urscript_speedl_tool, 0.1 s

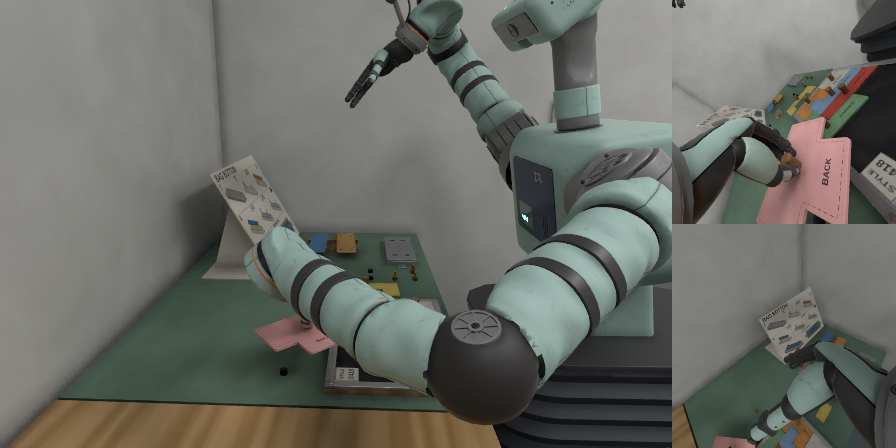R 46 -18 911, -55 70 -47, -33 33 88, 81, tips 13 -10 103, 18 89 104, 3 90 105. L -47 343 704, 1 97 26, -10 26 -96, 7, tips 13 -30 104, 20 -49 105, 5 -49 105. Base. Camera 433, 0 25 97, 100 0 0

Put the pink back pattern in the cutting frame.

speedl(in_tool([0.000, 0.000, 0.000, 0.00, 0.00, 0.00]), a=5) # right
rq_move(0) # right
set_thumb([0.000, 0.000, 0.000]) # right
set_index([0.000, 0.000, 0.000]) # right
set_middle([0.000, 0.000, 0.000]) # right
speedl(in_tool([0.126, -0.024, 0.008, -0.03, 0.15, 0.69]), a=5) # left
rq_move(255) # left
set_thumb([0.000, 0.000, 0.000]) # left
set_index([0.000, 0.000, 0.000]) # left
set_middle([0.000, 0.000, 0.000]) # left
set_base([0.000, 0.000, 0.00])
